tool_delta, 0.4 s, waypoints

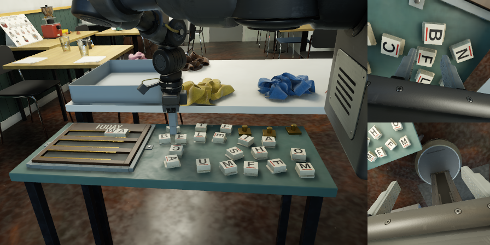R 375 106 533, 0 100 0, 97 0 -25, 110. L -49 383 797, 0 100 0, 4 0 100, 44. Base. Camera 437, -2 42 91, 100 5 0

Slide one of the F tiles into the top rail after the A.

R500500500500500500500 L481498509500500499500 B500500500
